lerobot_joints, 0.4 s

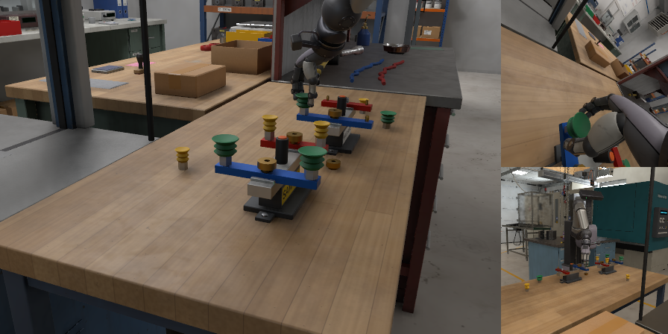R joints 158 23 -32 109 104 16 -95, 432 -470 992, 0 0 -100, 57 -82 0, 45, tips 13 10 105, 20 68 106, 5 68 106, -8 34 54. Torso joints 774. Base. Camera 288 456 1204, 25 -90 -37, -96 -27 2
{"j1.pos": 158.4, "j2.pos": 23.1, "j3.pos": -32.1, "j4.pos": 108.8, "j5.pos": 103.9, "j6.pos": 15.7, "j7.pos": -94.6, "grip.pos": 56, "thumb_x.pos": 13.1, "thumb_y.pos": 10.1, "thumb_z.pos": 104.6, "index_x.pos": 20.0, "index_y.pos": 67.8, "index_z.pos": 105.5, "middle_x.pos": 5.1, "middle_y.pos": 68.5, "middle_z.pos": 105.8, "ring_x.pos": -8.4, "ring_y.pos": 33.7, "ring_z.pos": 54.3, "t1.pos": 773.8, "forward.pos": 0.0, "left.pos": 0.0, "turn_left.pos": 0.0}

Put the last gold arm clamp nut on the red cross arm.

{"j1.pos": 160.9, "j2.pos": 22.3, "j3.pos": -29.8, "j4.pos": 107.9, "j5.pos": 109.7, "j6.pos": 24.2, "j7.pos": -94.4, "grip.pos": 100, "thumb_x.pos": 12.8, "thumb_y.pos": -10.0, "thumb_z.pos": 103.2, "index_x.pos": 20.1, "index_y.pos": 88.2, "index_z.pos": 104.4, "middle_x.pos": 5.1, "middle_y.pos": 89.4, "middle_z.pos": 105.4, "ring_x.pos": -8.4, "ring_y.pos": 33.8, "ring_z.pos": 54.7, "t1.pos": 773.8, "forward.pos": 0.0, "left.pos": 0.0, "turn_left.pos": 0.0}
